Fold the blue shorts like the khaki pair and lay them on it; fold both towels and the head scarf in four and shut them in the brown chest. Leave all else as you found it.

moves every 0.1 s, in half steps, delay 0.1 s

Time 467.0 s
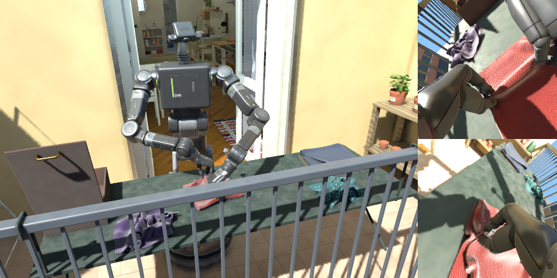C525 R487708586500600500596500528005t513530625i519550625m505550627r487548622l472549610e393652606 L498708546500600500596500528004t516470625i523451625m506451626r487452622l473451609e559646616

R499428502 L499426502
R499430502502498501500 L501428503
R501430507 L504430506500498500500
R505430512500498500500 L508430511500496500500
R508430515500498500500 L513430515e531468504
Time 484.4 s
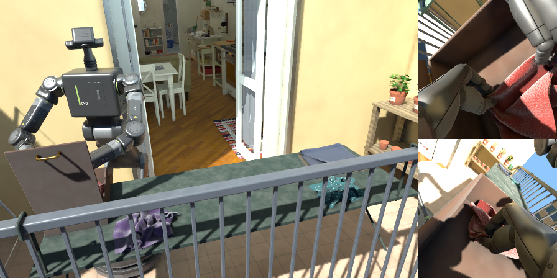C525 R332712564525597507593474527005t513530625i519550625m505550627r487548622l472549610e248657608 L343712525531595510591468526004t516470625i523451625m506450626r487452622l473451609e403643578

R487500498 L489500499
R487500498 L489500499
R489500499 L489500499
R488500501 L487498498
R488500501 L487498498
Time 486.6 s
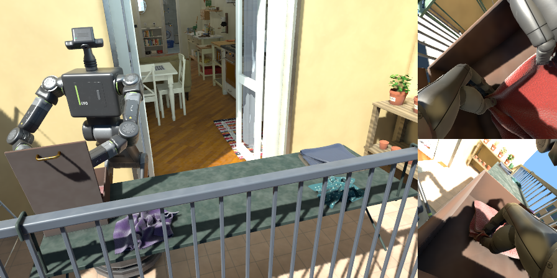C525 R326713563523597506593476527005t513530625i519550625m505550627r487548622l472549610e246656609 L337713523531594509591467526004t516470625i523451625m506450626r487452622l473451609e396643577

R491502500 L487500498
R491502500498500504500 L487500498
R491500500497500505500 L489500499499502497500
R493500501499500506500 L492500498
R496500500
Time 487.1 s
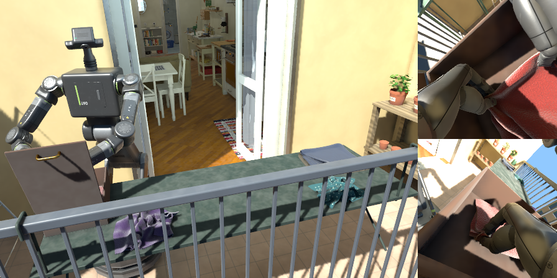C525 R323713563519598505594480527005t513530625i519550625m505550627r487548622l472549610e245655609 L334714523533594509590466525004t516470625i523451625m506450626r487452622l473451609e392642577

hold
hold
hold
R501498503t504529490i500485494m500491495r501500500l500501500 Lt502470489i497514494m499508496r500499500l499498500
R501496503t503517494i501497498m499501497r500508501l499507500 L499496502t500482494i498502498m499498498r499492501l498492501
R499494502499500502500t502502498i501512501m499513498r500515500l499517500 L499494502t500498498i500488501m499485500r500484501l498479501
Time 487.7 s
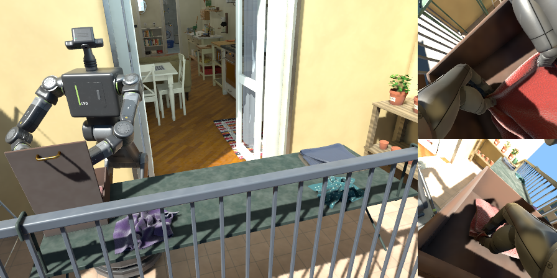C525 R323713562519598505594481527006t515530625i523550626m505551627r487550622l472550610e245655608 L334714522533594509590466525004t515470625i518450625m504450626r487451622l472449610e391642577

R499494502t500495499i499517500m499517498r500518500l499520501 L500492500499498502500t500505499i502483501m500484500r500481500l500479500
R501494503t501493500i499517500m500516499r501514499l501513500 L500492500t500507500i501482500m500487499r501486500l502486499
R502494501t500492501i499513499r500509499l501507499 Lt499509500i501484498m500491499r500492499
R502492501499500502500t500497500i500505499m500503500r500504499l501503499 L499494502t500504500i500495499m500496499
Ri500500499r500501500 L499494502t500501500i500500499
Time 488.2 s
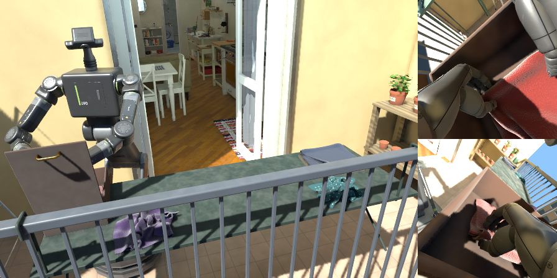C525 R323712562518598505595482527031t515524624i521571625m504570625r487569621l472570609e245655608 L333713522533594509590466526031t515476624i521428625m504431625r487431622l473429609e392642577

R501494503t500501500i500498500 L499492502502500501500t500499500i500503500
R499494502m500499500 L499494502
hold
R502496501499500502500
hold
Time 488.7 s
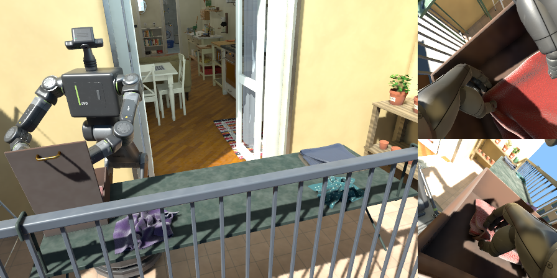C525 R323712562517598505595482527029t515525624i521569625m504569625r488569622l472571609e244654608 L333712522532594510590466526029t515475624i521431625m504431625r487431621l473429609e392642576

hold
hold
R499486502 L499486502499500502500
R497472501499500502500e487484494 L496472500498500504500
R496454500498500504500 L494454499496500507500e522484491
R496442500498500504500 L493446501497500510500
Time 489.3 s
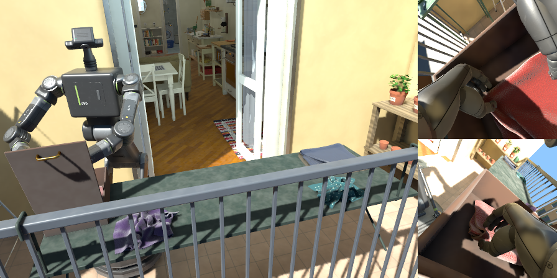C525 R322708562516599504595484527029t515525624i521569625m504569625r488569622l472571609e242652607 L332709522531595509591468526029t515475624i521431625m504431625r487431621l473429609e394640576

R497436501497502505500 L496438503496500513500
R499434502499504506500 L502436505496500513500
R503436504498506508500 L510436507495498515500
R504436504498506508500 L513438511495496515500
R504438506498508508500 L517438515496496516500
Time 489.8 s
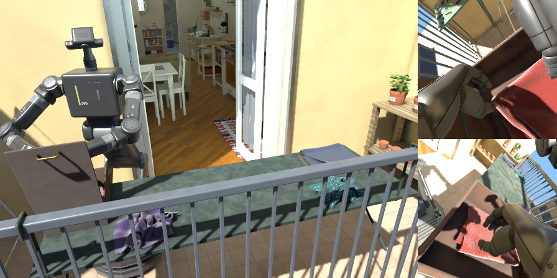C525 R321693562511599502596489524029t515525624i521569625m504569625r488569622l472571609e238645605 L332694522520598505594480528029t515475624i521431625m504431625r487431621l473429609e405638575

R504442506498508508500 L520440519496498516500
R505444507498506508500 L525442521495498515500
R505448507498506508500 L528446525496496513500
R506450510498506508500 L531446527496496513500
R506456510499506506500e496472487 L533450528498498513500e556490517
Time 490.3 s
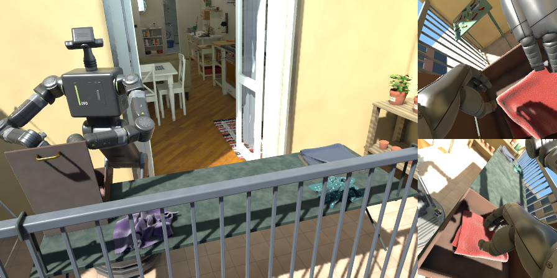C525 R322680564504600500598496519029t515525624i521569625m504569625r488569622l472571609e236639602 L337680527507600501595493531029t515475624i521431625m504431625r487431621l473429609e420638579

R504464509499506506500e497476487 L529460523499498511500
R504474506 L522470518498500508500
R502486505 L511484510
hold
L499498502
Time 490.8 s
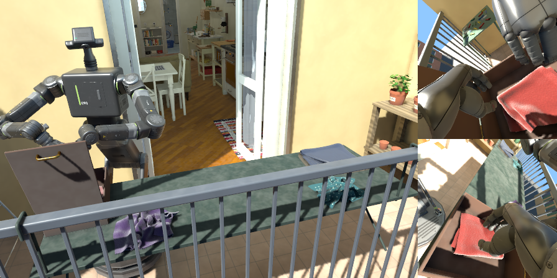C525 R323673565500600500599500516029t515525624i521569625m504569625r488569622l472571609e236636600 L342673531500600499595500532029t515475624i521431625m504431625r487431621l473429609e427636582

hold
hold
R495494502500504500500 L504498502500492500500t500503500i500497500m500497500r500497500l500497500
R486492502500508500500 L504498502500486500500
R474488503500514500500 L506500501500476500500l500497500
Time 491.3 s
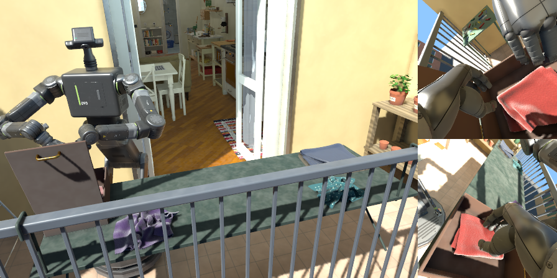C525 R322673565500600500599500514029t515525624i521569625m504569625r488569622l472571609e235636601 L342673531500600500594500535031t515476624i521430625m504430625r487429621l473428609e428636582

R467486504500518500500 L506502501500470500500
R462484504500520500500 L506504501500466500500
R463484502500520500500 L506506501500466500500
R465484503500520500500 L508508502500466500500
R466484501499520502500 L509508500500466500500
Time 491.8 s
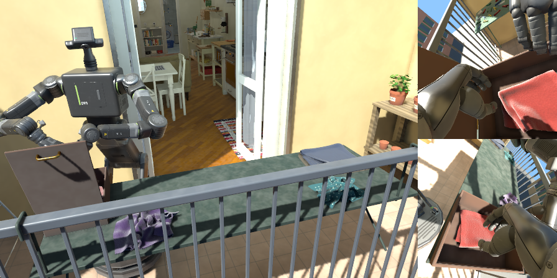C525 R314669565501600500600499499029t515525624i521569625m504569625r488569622l472571609e227633607 L344674531500600500581500558035t515478624i521428625m504428625r487428621l473426609e430639584

R468486502499518502500 L509510500500468500500
R468488502500518500500 L506512501500468500500
R470488503500520500500 L506514501500466500500
R470486503500520500500 L506514501500466500500
R470488503500520500500 L508514502501466498500
